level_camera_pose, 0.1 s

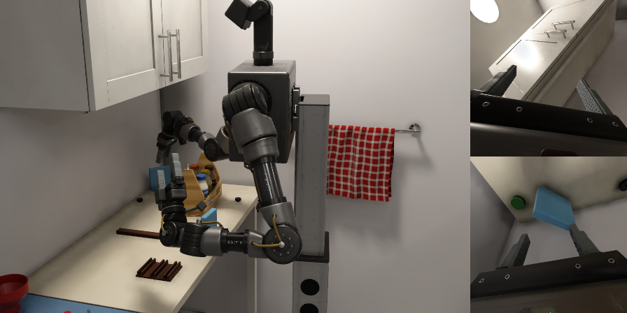R -345 670 2313, -30 93 21, -37 9 -92, 72. L -203 446 1449, -16 -77 62, -46 62 64, 110. Base. Camera 824, 0 28 96, 100 1 0
R414667828470593521463509408072 L449612612484423562454562564110 B500500500

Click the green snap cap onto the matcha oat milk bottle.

R415669834470592524447505415072
